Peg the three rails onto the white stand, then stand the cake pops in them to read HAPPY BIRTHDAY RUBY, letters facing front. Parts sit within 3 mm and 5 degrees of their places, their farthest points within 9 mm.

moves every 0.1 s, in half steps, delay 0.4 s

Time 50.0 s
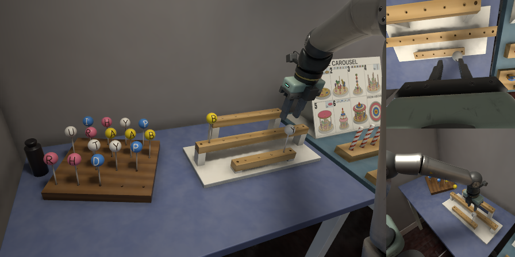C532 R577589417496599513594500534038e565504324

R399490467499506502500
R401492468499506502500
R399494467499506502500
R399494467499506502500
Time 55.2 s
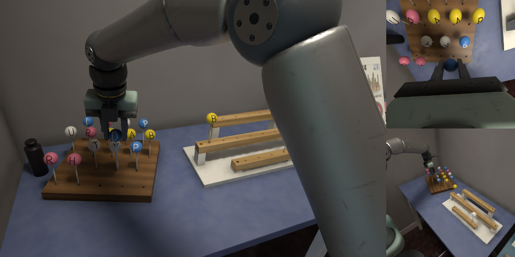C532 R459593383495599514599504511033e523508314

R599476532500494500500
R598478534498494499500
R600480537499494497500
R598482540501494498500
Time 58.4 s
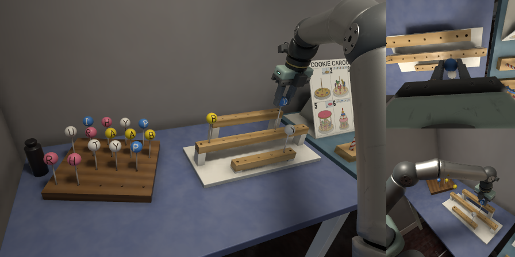C532 R578589436495599512593500536033e568517341

R500516500
R500506500
hold
hold
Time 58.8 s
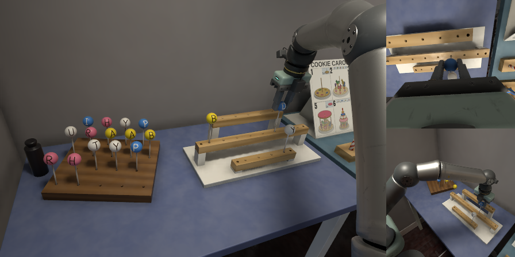C532 R578594436495599512593500536033e568518341

R500502500500502500510
R500502500500502500506
hold
hold
R501486498
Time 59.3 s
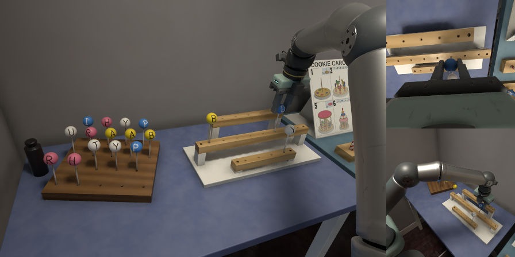C532 R578595436495599512593500536033e568518342

R501464498
R498446495
R492438493
R474440484500502500500
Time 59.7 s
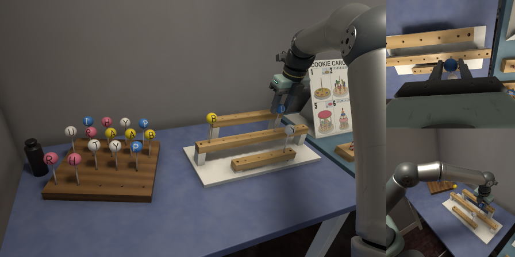C532 R578596436495599512594500535039e568518342

R446446473500504500500
R423456466500504500500
R412468461500506500500
R406482459499506502500
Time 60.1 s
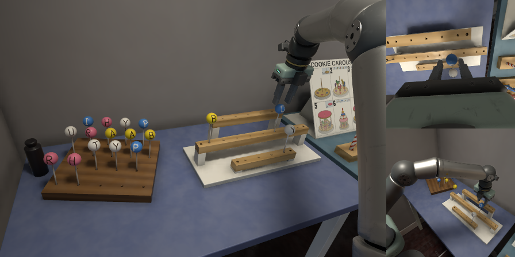C532 R577585435495599512594500535039e568516339

R404490460499506502500
R404496460499508502500
R404500460499508502500
R404504460500508500500
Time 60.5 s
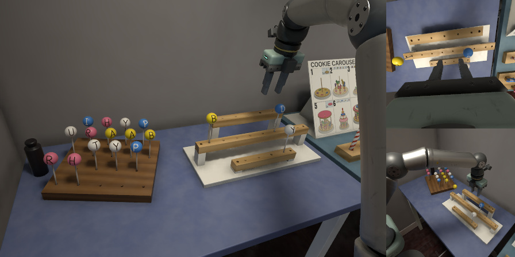C532 R562576428496599513595500532039e561508331

R404508460500508500500
R404508460499508502507
R404510460499508502500
R403512462499510502500
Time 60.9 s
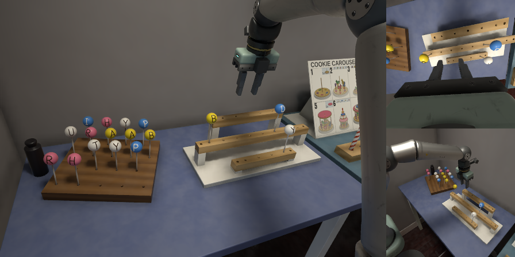C532 R541574419495599513596501526039e554503323

R403514462499510502500
R405516463499508502500
R404520465499506502500
R404522465499508502500
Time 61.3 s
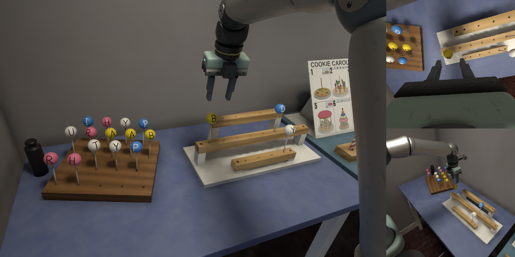C532 R519576411496599513598502520046e547501317

R405526468500508500500
R405532469500506500500
R406538472499506502500
R417546476499506502500
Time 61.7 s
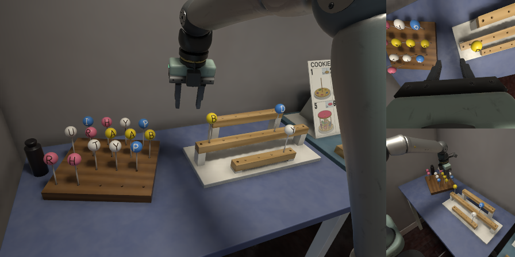C532 R498580402495599513599503513046e540502315

R431554484
R454554493502502501500
R478550500
R495536502
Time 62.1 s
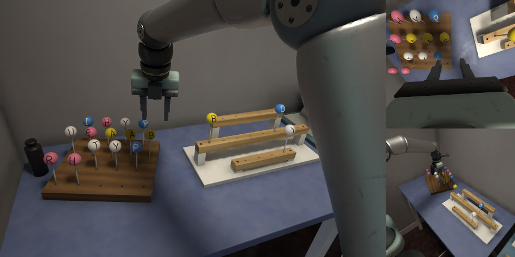C532 R477587395496599513600503508046e530506316

hold
R500502500
hold
hold
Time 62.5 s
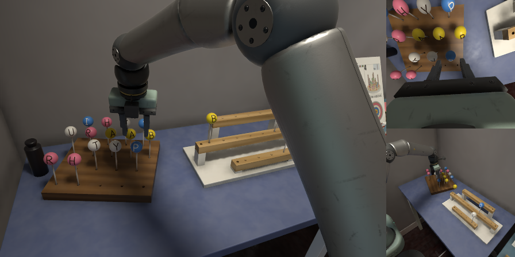C532 R466598393496599514600503505046e523511319

R499518502
R498534506
R500540506
R500538506500500500497
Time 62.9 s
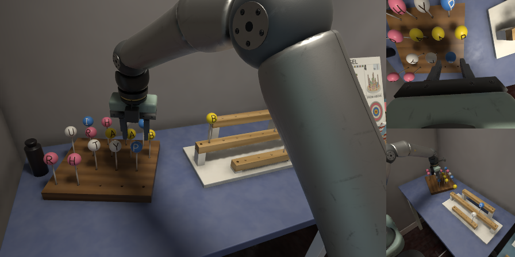C532 R466600393496599514600504506046e522511319

R499532504
R499526504500500500497
R500514500
R500504500500500500497
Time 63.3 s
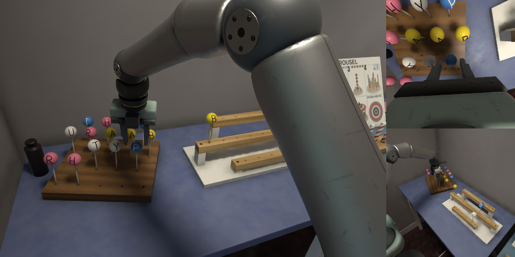C532 R466606394496599514600504506046e521513321

hold
R500498500500500500497
hold
R500500500500500500497
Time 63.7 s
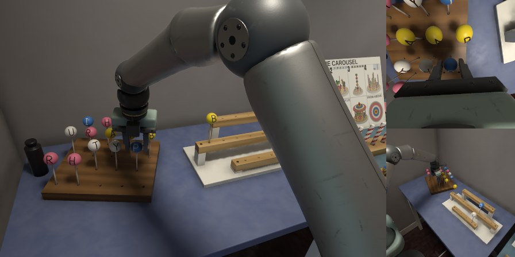C532 R466612395496599514600504506040e520515323

R499498502
R499482502
R502462501
R510444506
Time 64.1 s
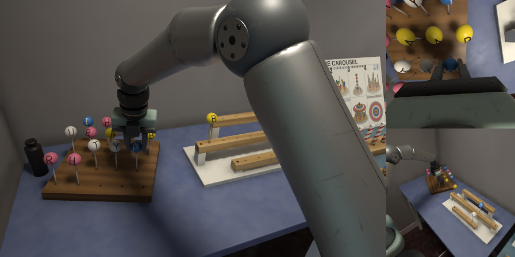C532 R466612395496599514600504506033e520515323

R521434512499498502500
R544432526500496500500
R566434539500494500500
R580442548500494500500
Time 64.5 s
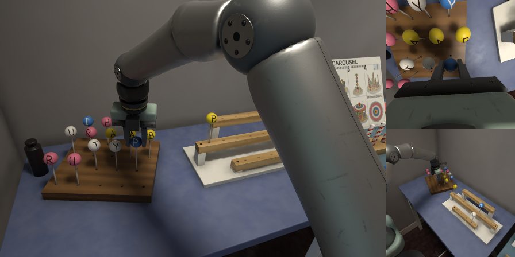C532 R466606395496599514600503506033e520514322

R586450549500494500500
R588456549501492498500
R590458550501492498500
R590460550499492497500
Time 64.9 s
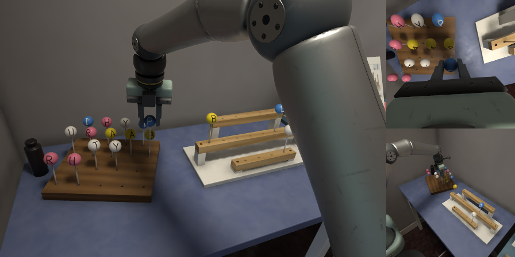C532 R477591402495599514600504509033e527510321

R590460550499490497500
R590464550501490498500
R592466551500490500500
R592466551500490500500
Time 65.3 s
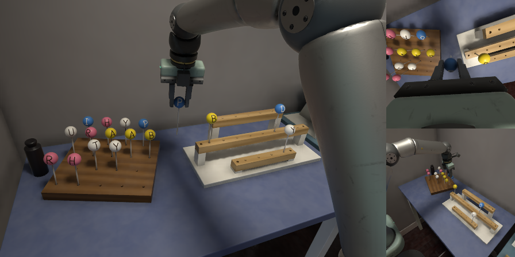C532 R497582413495599513599503515033e536508324

R594468551501492498500
R593472549501492498500
R594476550501492498500
R596482552501492498500
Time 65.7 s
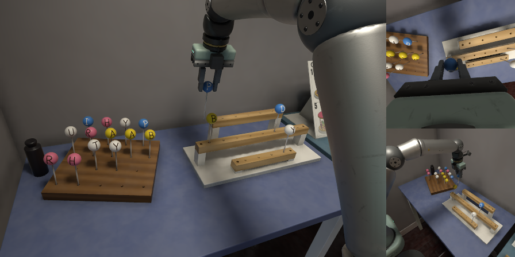C532 R517573424495599513597502523033e544509329

R597488553501492498500
R597500553500492500500
R594510550500494500500
R582526543501494498500
